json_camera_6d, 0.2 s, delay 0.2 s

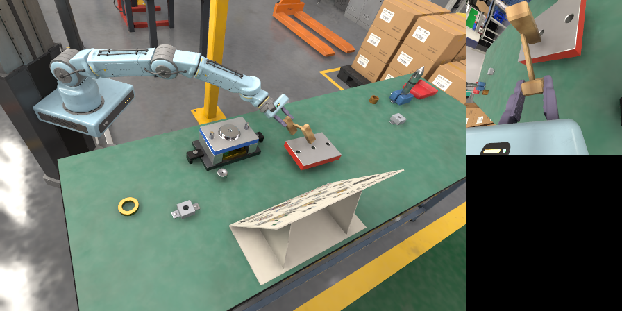R 205 -128 1063, 72 69 7, -68 72 -8, 29. Camera 765, 13 -66 -74
{"arm": {"position": [0.205, -0.128, 1.063], "rotation": [0.110, -0.010, -0.994, -0.684, 0.725, -0.083], "gripper": 0.029}}

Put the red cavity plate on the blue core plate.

{"arm": {"position": [0.194, -0.150, 1.079], "rotation": [0.098, -0.019, -0.995, -0.723, 0.686, -0.084], "gripper": 0.018}}
